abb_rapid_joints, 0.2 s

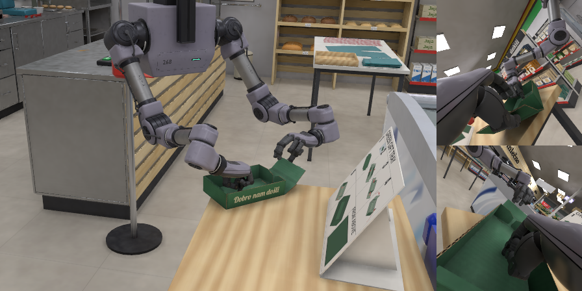R joints 26 -9 82 48 -95 -75, 537 -30 14, 7 33 -94, 3 94 33, 0, tips 21 44 80, 20 38 120, 5 44 75, -11 40 67, -27 37 59. L joints 20 19 85 100 -89 -74, 509 153 75, 7 -70 -71, -7 70 -71, 42, tips 15 -18 124, 23 -75 126, 5 -75 125, -11 -40 66, -27 -38 60. Torso joints 417. Base. Camera 1658 -868 693, -78 52 -35, 54 84 3
T_ROB_R: MoveAbsJ [25.8,-8.8,82.1,47.8,-94.8,-75.1], vmax, fine, tool0;
T_ROB_R: g_MoveTo 0.0;
T_ROB_R: Set_thumb [21.3,43.9,80.3];
T_ROB_R: Set_index [19.7,38.5,120.5];
T_ROB_R: Set_middle [5.0,43.6,74.6];
T_ROB_R: Set_ring [-11.3,40.2,66.5];
T_ROB_R: Set_little [-27.0,37.2,59.3];
T_ROB_L: MoveAbsJ [20.4,19.0,84.5,99.6,-88.5,-74.4], vmax, fine, tool0;
T_ROB_L: g_MoveTo 42.5;
T_ROB_L: Set_thumb [15.3,-17.6,124.0];
T_ROB_L: Set_index [23.0,-75.2,125.5];
T_ROB_L: Set_middle [5.0,-74.9,125.3];
T_ROB_L: Set_ring [-11.3,-40.1,65.7];
T_ROB_L: Set_little [-27.0,-37.6,59.9];
Set_torso [417.1];
Set_base [0.0,0.0,0.0];

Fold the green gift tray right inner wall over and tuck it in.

T_ROB_R: MoveAbsJ [25.3,-8.7,81.7,47.8,-94.6,-75.7], vmax, fine, tool0;
T_ROB_R: Set_thumb [21.5,43.1,80.8];
T_ROB_R: Set_index [19.7,39.6,120.5];
T_ROB_R: Set_middle [5.0,43.5,74.5];
T_ROB_R: Set_ring [-11.5,40.2,66.4];
T_ROB_R: Set_little [-26.9,37.2,59.2];
T_ROB_L: MoveAbsJ [21.6,16.5,87.9,97.5,-89.1,-70.0], vmax, fine, tool0;
T_ROB_L: g_MoveTo 41.2;
T_ROB_L: Set_thumb [14.4,-18.8,124.2];
T_ROB_L: Set_index [23.1,-75.3,125.7];
T_ROB_L: Set_middle [5.0,-75.0,125.4];
T_ROB_L: Set_ring [-11.3,-40.8,66.2];
T_ROB_L: Set_little [-27.0,-37.7,60.4];
Set_base [-0.1,0.0,0.0];
